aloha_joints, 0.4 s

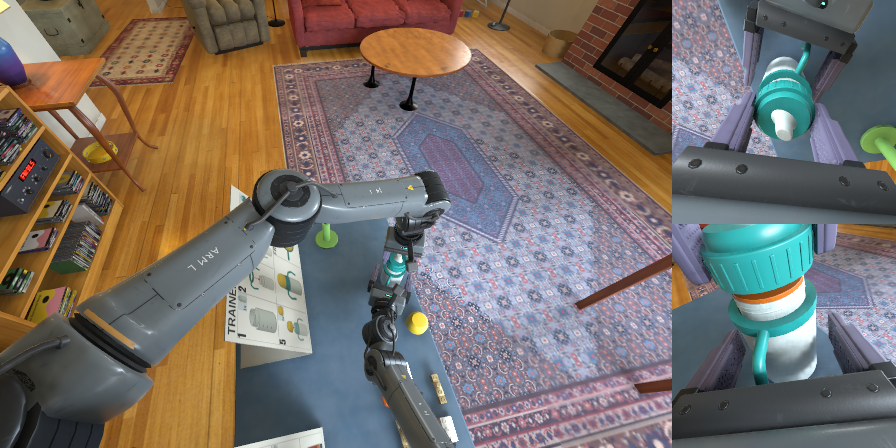R joints 40 -8 -95 41 35 -25 -118, 620 143 45, 90 32 -29, 33 -94 0, 90. L joints 85 9 -109 47 -72 10 155, 621 143 131, 0 0 -100, -43 90 0, 59. Torso joints 534. Head 38 54. Camera 218 46 819, 46 37 -81, 62 -78 0
[1.484, 0.160, -1.900, 0.813, -1.259, 0.170, 2.706, 0.62, 0.698, -0.141, -1.660, 0.712, 0.613, -0.445, -2.062, 0.96, 0.534, 0.670, 0.937]

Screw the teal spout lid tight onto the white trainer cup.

[1.484, 0.160, -1.900, 0.813, -1.259, 0.170, 2.706, 0.52, 0.697, -0.141, -1.660, 0.712, 0.613, -0.445, -2.062, 0.42, 0.534, 0.669, 0.937]
